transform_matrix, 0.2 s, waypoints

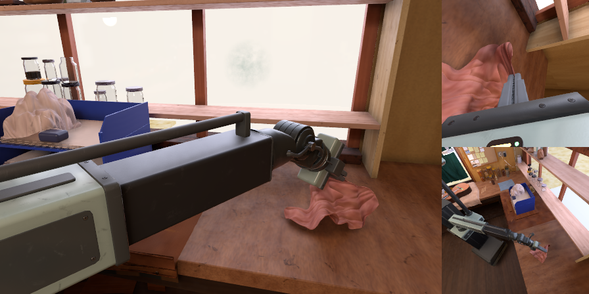R 998 159 107, 83 15 -54, 55 2 84, 2. Camera 399 -256 425, 49 80 -34, 85 -53 -1
matrix: -0.135 0.546 0.827 0.998 0.989 0.022 0.147 0.159 0.062 0.837 -0.543 0.107; gripper: 0.002

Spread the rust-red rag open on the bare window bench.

matrix: -0.104 0.512 0.853 0.974 0.988 -0.045 0.148 0.157 0.114 0.858 -0.501 0.118; gripper: 0.000
